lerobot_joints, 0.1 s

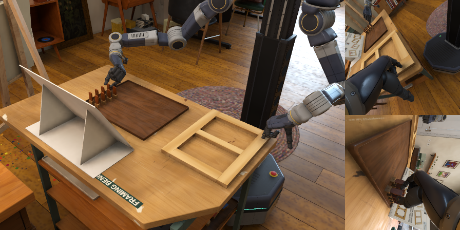R joints 71 46 -38 45 90 -85 -160, 517 -499 60, 82 0 -57, 1 100 1, 12, tips 15 28 125, 15 65 126, 7 44 74, -10 40 66, -22 39 59. L joints 80 36 -78 95 69 -98 -81, 366 256 35, 0 7 -100, 0 100 7, 64, tips 15 9 124, 15 -95 127, 6 -44 74, -10 -40 66, -21 -39 60. Torso joints 579. Base. Camera 1358 513 778, -66 -50 -56, -62 78 3
{"right_j1.pos": 71.0, "right_j2.pos": 45.9, "right_j3.pos": -38.2, "right_j4.pos": 45.5, "right_j5.pos": 90.0, "right_j6.pos": -85.3, "right_j7.pos": -159.7, "right_grip.pos": 12, "right_thumb_x.pos": 15.2, "right_thumb_y.pos": 27.8, "right_thumb_z.pos": 124.9, "right_index_x.pos": 15.0, "right_index_y.pos": 65.2, "right_index_z.pos": 125.6, "right_middle_x.pos": 6.6, "right_middle_y.pos": 43.8, "right_middle_z.pos": 74.3, "right_ring_x.pos": -10.1, "right_ring_y.pos": 40.2, "right_ring_z.pos": 65.8, "right_little_x.pos": -21.5, "right_little_y.pos": 39.0, "right_little_z.pos": 59.5, "left_j1.pos": 80.2, "left_j2.pos": 35.9, "left_j3.pos": -77.9, "left_j4.pos": 95.5, "left_j5.pos": 69.1, "left_j6.pos": -97.8, "left_j7.pos": -81.0, "left_grip.pos": 66, "left_thumb_x.pos": 15.0, "left_thumb_y.pos": 9.4, "left_thumb_z.pos": 123.9, "left_index_x.pos": 15.3, "left_index_y.pos": -94.8, "left_index_z.pos": 126.6, "left_middle_x.pos": 6.1, "left_middle_y.pos": -43.6, "left_middle_z.pos": 74.3, "left_ring_x.pos": -9.7, "left_ring_y.pos": -40.2, "left_ring_z.pos": 65.8, "left_little_x.pos": -21.3, "left_little_y.pos": -39.0, "left_little_z.pos": 59.6, "t1.pos": 579.1, "forward.pos": 0.0, "left.pos": 0.0, "turn_left.pos": 0.0}

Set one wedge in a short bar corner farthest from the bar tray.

{"right_j1.pos": 70.7, "right_j2.pos": 46.0, "right_j3.pos": -38.1, "right_j4.pos": 45.0, "right_j5.pos": 90.0, "right_j6.pos": -85.1, "right_j7.pos": -160.0, "right_grip.pos": 13, "right_thumb_x.pos": 15.3, "right_thumb_y.pos": 27.6, "right_thumb_z.pos": 124.9, "right_index_x.pos": 14.8, "right_index_y.pos": 65.7, "right_index_z.pos": 125.7, "right_middle_x.pos": 6.5, "right_middle_y.pos": 43.8, "right_middle_z.pos": 73.8, "right_ring_x.pos": -10.2, "right_ring_y.pos": 40.2, "right_ring_z.pos": 65.9, "right_little_x.pos": -21.3, "right_little_y.pos": 39.1, "right_little_z.pos": 59.6, "left_j1.pos": 80.2, "left_j2.pos": 35.9, "left_j3.pos": -78.2, "left_j4.pos": 95.5, "left_j5.pos": 68.4, "left_j6.pos": -97.6, "left_j7.pos": -80.9, "left_grip.pos": 64, "left_thumb_x.pos": 14.7, "left_thumb_y.pos": 8.7, "left_thumb_z.pos": 123.8, "left_index_x.pos": 15.4, "left_index_y.pos": -89.3, "left_index_z.pos": 127.6, "left_middle_x.pos": 6.4, "left_middle_y.pos": -43.6, "left_middle_z.pos": 74.0, "left_ring_x.pos": -9.7, "left_ring_y.pos": -40.3, "left_ring_z.pos": 65.8, "left_little_x.pos": -21.1, "left_little_y.pos": -38.9, "left_little_z.pos": 59.6, "t1.pos": 578.9, "forward.pos": 0.0, "left.pos": 0.0, "turn_left.pos": 0.0}
